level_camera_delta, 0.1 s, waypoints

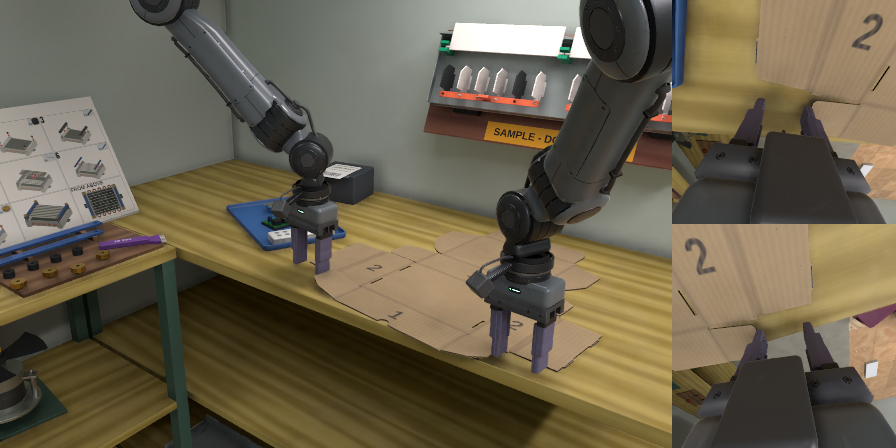R 259 486 775, 2 100 -2, 69 -3 -72, 53. L -48 486 1096, -2 100 2, 69 3 -72, 53. Base. Camera 512, 0 35 94, 100 0 0

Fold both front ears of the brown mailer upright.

R500485499501502501501 L499485501499502500501 B500500500
